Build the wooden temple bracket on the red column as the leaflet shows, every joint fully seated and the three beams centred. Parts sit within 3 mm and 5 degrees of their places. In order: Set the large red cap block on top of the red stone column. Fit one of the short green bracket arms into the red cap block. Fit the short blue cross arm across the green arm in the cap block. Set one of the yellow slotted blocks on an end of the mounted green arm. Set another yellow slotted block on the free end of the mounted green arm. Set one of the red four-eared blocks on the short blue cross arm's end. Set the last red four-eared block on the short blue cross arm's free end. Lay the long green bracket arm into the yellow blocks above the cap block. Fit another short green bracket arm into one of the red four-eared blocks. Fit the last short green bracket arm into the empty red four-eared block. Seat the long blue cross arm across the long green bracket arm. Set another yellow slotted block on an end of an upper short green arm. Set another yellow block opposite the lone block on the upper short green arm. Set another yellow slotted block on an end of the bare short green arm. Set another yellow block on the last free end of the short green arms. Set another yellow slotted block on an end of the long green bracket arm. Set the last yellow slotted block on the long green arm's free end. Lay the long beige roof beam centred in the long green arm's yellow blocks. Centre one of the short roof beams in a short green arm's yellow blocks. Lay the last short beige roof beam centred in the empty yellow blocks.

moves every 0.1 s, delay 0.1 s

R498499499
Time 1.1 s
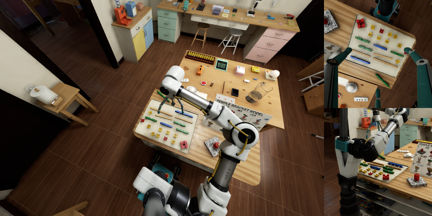C561 R512668346500600500414500550175t500404700i583548700m417548700e574610280

R498502499t500506500i495497500m505497500
R498507499t500512500i490494500m510494500
R499516500t500511500i490494500m510494500
R499527500t500511500i491495500m509495500
R499536500t500511500i490495500m510495500
R499542500t500511500i491495500m509495500e510520505
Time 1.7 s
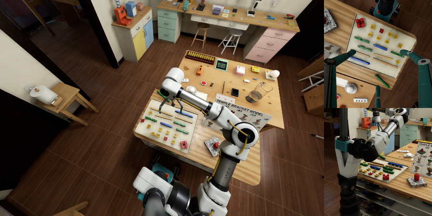C561 R512673346500600500414500550146t500421700i569540700m431540700e576613281

R499545499t500511500i491495500m509495500e508521507
R499546499t500511500i491494500m509494500e508519505
R499546499t500511500i491494500m509494500
R498546499t500511500i490494500m510494500
R498547499t500511500i490495500m510495500
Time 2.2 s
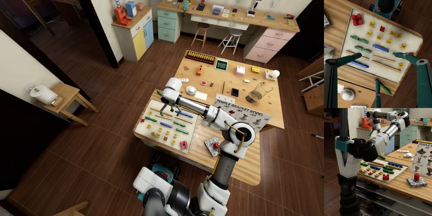C561 R512690345500600500414500550109t500440700i554531700m446531700e579621283

R498547499t500511500i490495500m510495500
R499546499t500510500i490494500m510494500
R499544500t500506499i493495499m507495499e503522506
R499538500t500520496i475486495m525486495
R498529499t500502500i498499500m502499500
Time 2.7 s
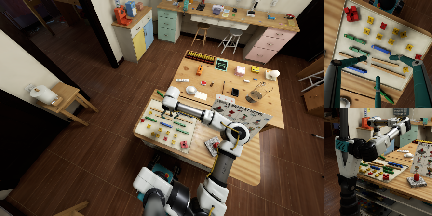C561 R512707345500600500414500550078t500455699i539522699m461522699e580628285

R498519499t500495501i506504501m494504501
hold
hold
R499501500
hold
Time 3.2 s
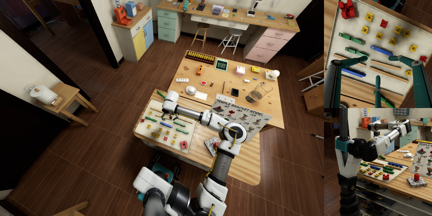C561 R511715345500600500414500550075t500456699i538522699m462522699e581632286

hold
hold
hold
hold
R498498499
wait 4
B499503500
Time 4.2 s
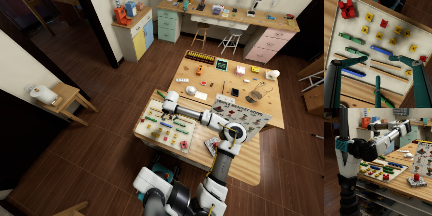C561 R511715345500600500414500550075t500456699i538522699m462522699e581632286

B495511500
B490523500
B486536500
B482546501
B479554501
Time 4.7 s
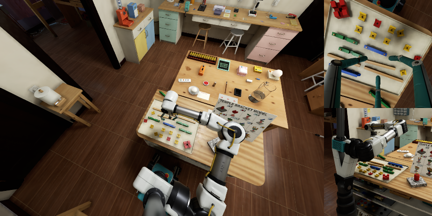C561 R508715347499600500414499550075t500456699i538522699m462522699e578632288

B476559501
B475562500
B474562500
R501498499 B474561501
B476557501
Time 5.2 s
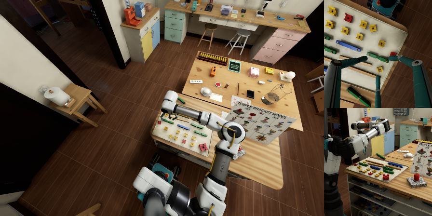C561 R511715346500600500414500550075t500456699i538522699m462522699e580632286

B479551501
B482543500
B486534500
B491523500
B496511501
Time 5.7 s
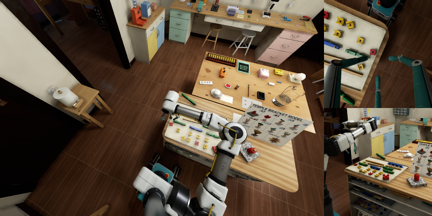C561 R513715345500600500414500550075t500456699i538522699m462522699e585632284

hold
hold
hold
hold
hold
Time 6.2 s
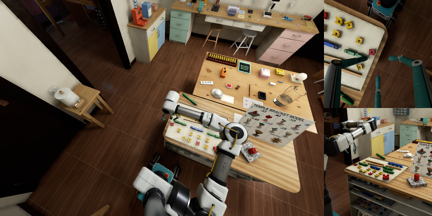C561 R512715345499600500414499550075t500456699i538522699m462522699e582632285

hold
hold
hold
hold
R505500496500502500500
R514500491500504500500
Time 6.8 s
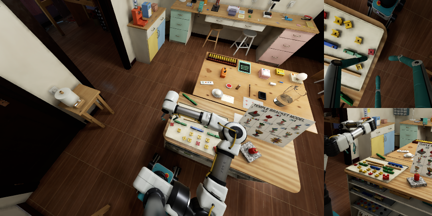C561 R511715345500600500414500550075t500456699i538522699m462522699e581632286

R530502481500508500500
R544503473500511500500
R556504466500514500500e550497463
R562504462500516500500
R565504460500517500500
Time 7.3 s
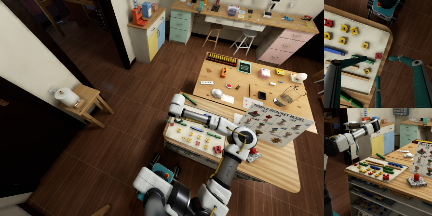C561 R523716339500600501419499559075t500456699i538522699m462522699e592632278

R565505459499518499500
R566505460499518499500e548501445
R566505460499518499500
R566504460499517500500
R565504459499517500500
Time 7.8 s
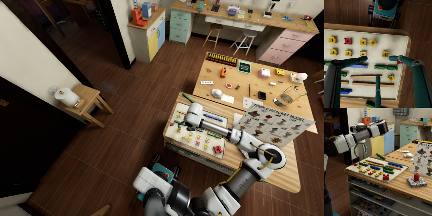C561 R548718324500600501435499576075t500456699i538522699m462522699e611631258

R566505459499517500500e535508434
R566505460500518499500
R566505460500518499500
R566505460500518499500
R566505460499517499500
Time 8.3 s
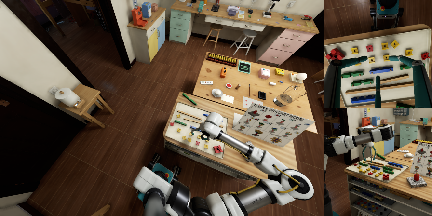C561 R576721308500600501456499590075t500456699i538522699m462522699e627636228

R566504460499517499500e514513433
R565504459499517499500
R564504460500517499500
R560507463500516500500
R553509468500514500500
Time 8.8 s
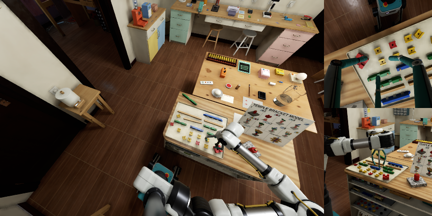C561 R602723293500600501478499598075t500456699i538522699m462522699e630642203

R538511476499511500500
R524510484499507499500
R511507492
hold
hold
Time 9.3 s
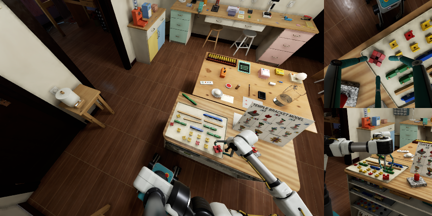C561 R614727285500600500489500599075t500456699i538522699m462522699e630646195

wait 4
R498498500
hold
hold
R498503500
R498508500500499500500
R498518500500497500500
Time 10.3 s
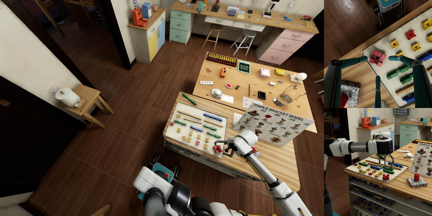C561 R614727285500600500490500599075t500456699i538522699m462522699e630646195

R499525500500496500500e501506501
R499531499500495500500e501506501
R499534500
R499532500500497500500
R498529499
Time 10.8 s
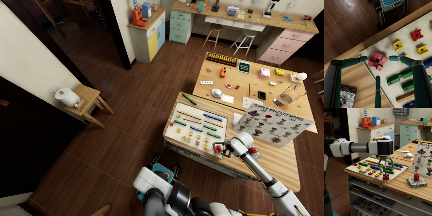C561 R614736285500600500485500599075t500456699i538522699m462522699e630647196

R498522499
R499514499501499499500
hold
R499502500
hold
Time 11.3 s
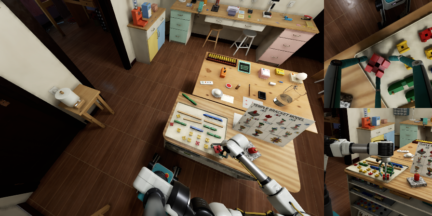C561 R614745284500600500483500599075t500456699i538522699m462522699e630650197

Rt500503500i498499500m502499500
Rt500508500i493496500m507496500
Rt500512500i490494500m510494500
Rt500510500i490494500m510494500
Rt500501499i496498499m504498499
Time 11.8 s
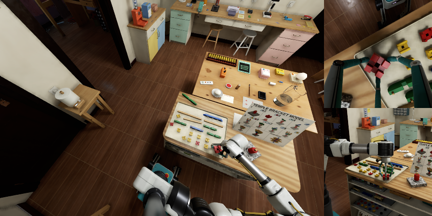C561 R614745285500600500483500599062t500464699i533519699m467519699e630650197

Rt500502499i491496498m509496498
Ri491497498m509497498
hold
Rm508498499
hold
Rm509498499
Ri491498498
hold
Rm509498498
R498495500i491498499
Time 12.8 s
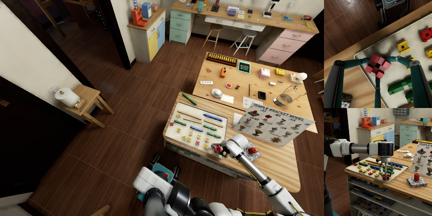C561 R614745285500600500483500599059t500466699i532518699m468518699e630650197

R498491500
R498481500
R499472499
R499468500m509499499
R499472499t500501500
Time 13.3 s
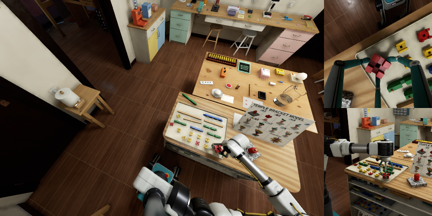C561 R614740285500600500483500599059t500466699i533518699m468518699e630648196

R499480500
Ri490498498m510498498
hold
hold
Rm509498499
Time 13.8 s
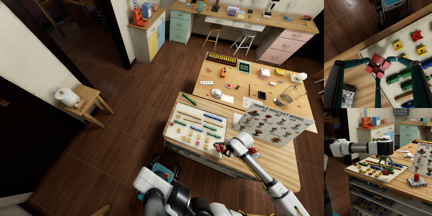C561 R614734285500600500483500599059t500466699i533518699m468518699e630647195

Ri490499499
hold
R504496500m510498498
R511493500500498500500i490498498
R525488501500497500500
R538483501499495500500
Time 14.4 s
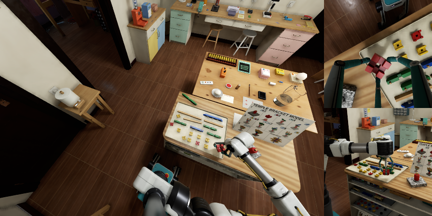C561 R616733285500600500482500598060t500466699i532519699m468519699e630647195

R550479502499493500500i491498499m509499499e499493497
R558476503499492500500
R562475503500491500500
R563474502500491500500i489498498m511498498
R564475503500491500500
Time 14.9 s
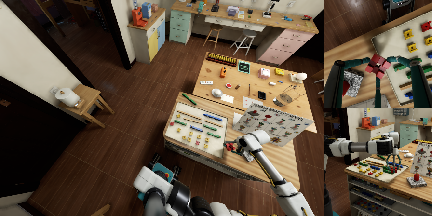C561 R636726286500600499473501596060t500466699i533519699m468519699e630646195

R564475502500492499500i490498498m510498498
R561479502499492499500m509499499e501493519
R557483502499492499500e500492521
R546489502
R533493502500495499500m510498498
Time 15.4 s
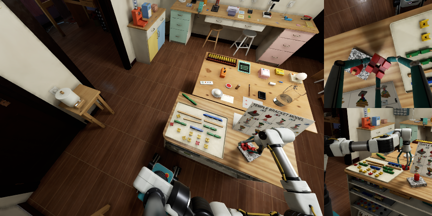C561 R660718286499600498463501593060t500466699i532519699m468519699e629642201

R519496500
hold
hold
hold
hold
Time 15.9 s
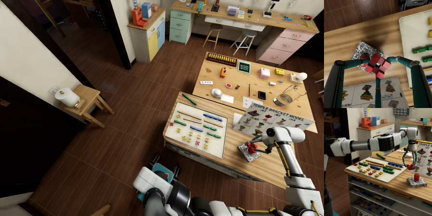C561 R667717287500600498459501591060t500466699i532519699m468519699e629642203

hold
R502498498
R505498496
R513499493499500500500
R519500490t500500499
R525500487498500499500t500500499
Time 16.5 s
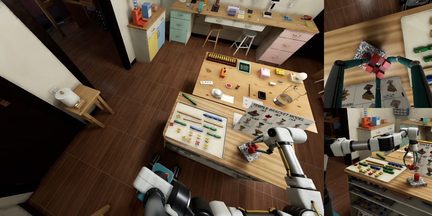C561 R669718286500600498460502591060t500466699i532519699m468519699e630642203

R528501486t500500501
R526502486498501498500t500503500i493496499m507495499
R520503489
R513504493m508496499
R506503496m508498499
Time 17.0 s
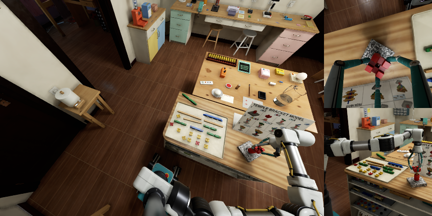C561 R679719281501600496460504592059t500466699i532518699m467517699e630643204

R502502498i492497499
hold
hold
hold
R498499499499500499500
R498501499
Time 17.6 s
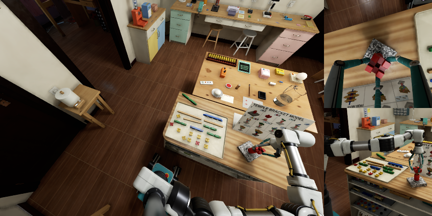C561 R680720280502600496460505592059t500466699i533518699m468518699e630644204

R498502499i492498499
R498502500
R498502500m508498499
R498503500
R498503500
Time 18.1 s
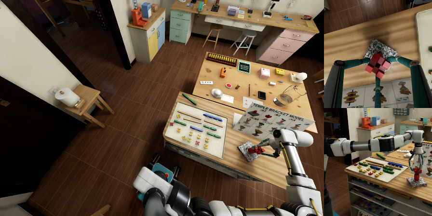C561 R680721280502600495460506592059t500467699i533518699m468518699e630644205

R499503499t500502500
Ri491497498m509498498
hold
hold
R498498500
hold
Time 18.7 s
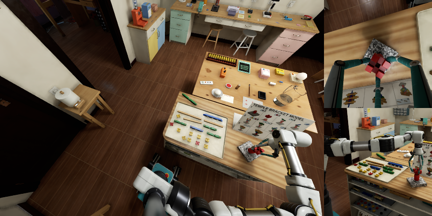C561 R680723280502600495460506592059t500466699i533518699m468518699e630645205

hold
R498499500
R498501500
R498503500
R498504500i490498499
R498504500499500499500t500501500
R498503499e500498505
Re500500504
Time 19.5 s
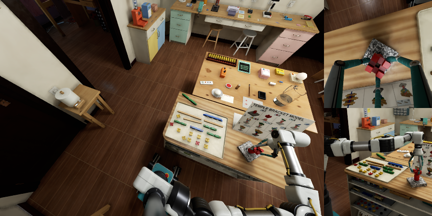C561 R680725280503600494460506592059t500466699i532518699m468518699e630645205

R499500499i493498499m507499499
Rt500501500i498499500m502500500
Rt500499500i501500500m499500500
Rt500498500i501501500m499501500
Rt500497500i501501500m498501500
Rt500497500i502502500m498501500
Rt500493500i504503500m496503500
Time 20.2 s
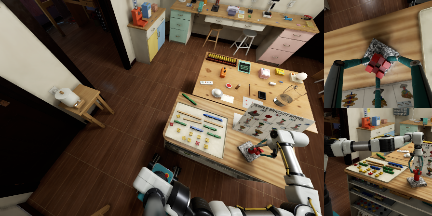C561 R680725280503600494460507592064t500464699i535519699m466519699e630645205

Rm497502500
Ri501501500
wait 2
R498495500
R498492500501500500500
R499483499503500501500
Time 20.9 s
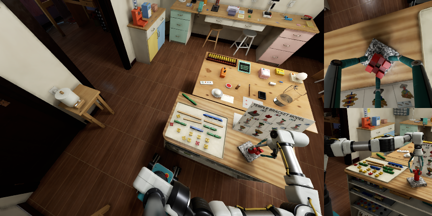C561 R680725280503600494460507592073t500457699i538521699m463521699e630645205

R499475499504500502500
R499471498505500502500
R499474498505500502500
R498482499
hold
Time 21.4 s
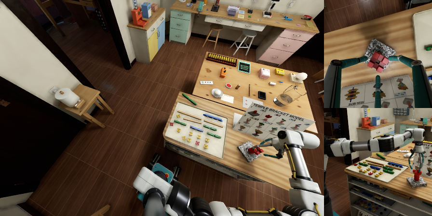C561 R680716280501600500460501592073t500457699i538521699m463521699e630643202

R498494500
hold
hold
hold
R492499503500502500500t500502500i497499500m502499500e500497504
R483499507500505500500t500508500i493496500m507496500
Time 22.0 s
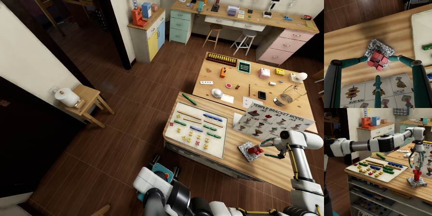C561 R680715280500600500460500592073t500457699i537521699m463521699e629643201

R467499516500510500500t500512500i490494500m510494500
R452500523500514500500t500511500i490494500m510494500
R441502529500518500500t500510500i490495500m510495500
R434504532500520500500t500503500i494497499m505497499e500497510
R431508533500521500500i499499500m501500500e500497516
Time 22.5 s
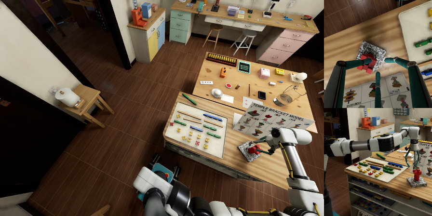C561 R666716288501600500475500597040t500474699i523513700m477513699e629642203

R431512534500521501500t500501500i499499500m501500500e499495518
R431515534500521501500t500506499i494496499m506496499
R431517534500522501500t500501500i499499500m501499500
R431518533500522500500t500501500i498499500m501499500
R431519534500522500500t500499501i503502501m498501501e497500533
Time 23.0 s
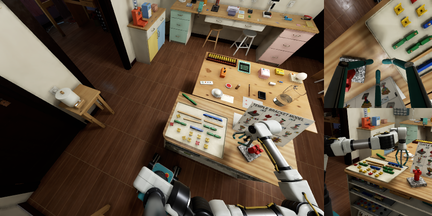C561 R641722301500600500503500600033t500476699i519511699m480511699e629641212

R431518534501521500500e496500535
R432518533501521500500e494498538
R437519530501519500500
R445520526500517501500
R459518519500513501500
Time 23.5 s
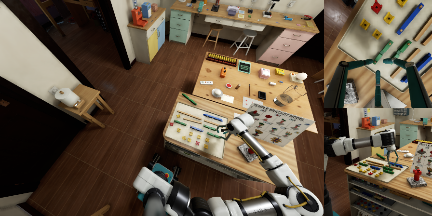C561 R616729314501600500530500596036t500476700i521512700m479512699e627640225

R474515512
hold
R494504502
hold
R498500500
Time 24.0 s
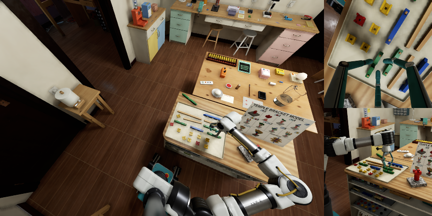C561 R608734318500600500538500592036t500476700i521512700m479512699e627641230

hold
hold
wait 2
R499502500
R499506499
R499515499
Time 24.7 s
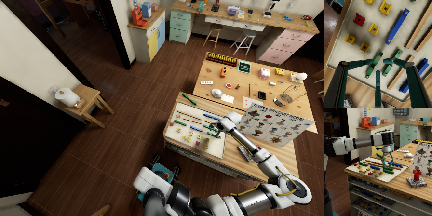C561 R608735318500600500538500592036t500476700i521512700m479512699e627642230

R499521499
R499524499
R499523500
R499518500e500507503
R499512500
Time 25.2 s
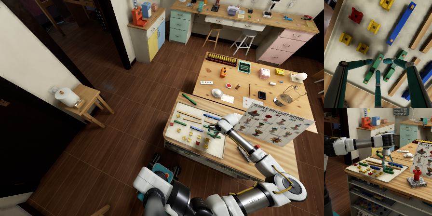C561 R608743318500600500538500592036t500476700i521512700m479512699e627646231

hold
hold
hold
Rt500503500i497498500m502499500
Rt500505500i495497500m504498500
Rt500505500m504498500
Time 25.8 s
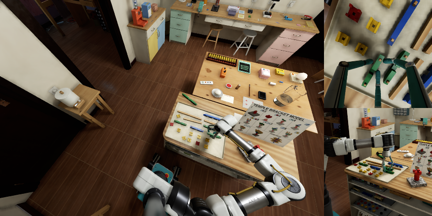C561 R608745317500600500538500592035t500477700i521512700m479512699e627646231

Rt500505500i495497500m504498500
Rt500505500i495497500m504498500
Rt500501500i495497500m504498500
Ri500500499m504497500
Rm504497500
